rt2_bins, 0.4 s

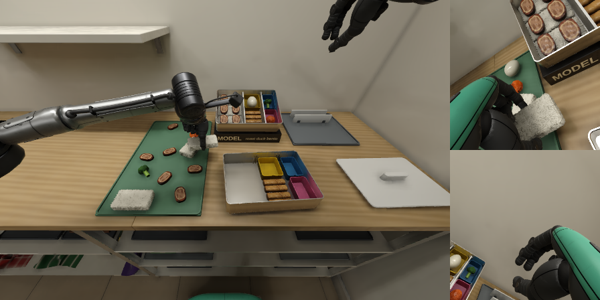R 527 -221 362, 57 0 -82, 82 0 57, 14, tips 15 32 124, 24 62 126, 7 62 125, -10 40 66, -21 40 59. L 546 72 88, 0 -1 -100, -98 -18 0, 30, tips 16 -15 124, 15 -76 125, 6 -44 68, -10 -41 60, -21 -41 55. Base. Head 0 34. Camera 153 -1 401, 74 -1 -67, -1 -100 0

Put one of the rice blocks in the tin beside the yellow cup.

0 128 128 128 128 128 128 215 128 128 128 128 128 128 128 128 128 128 128 128 128 128 128 83 62 129 129 128 111 214 128 128 128 128 128 128 128 128 128 128 128 128 128 128 128 128 128 128 128 128
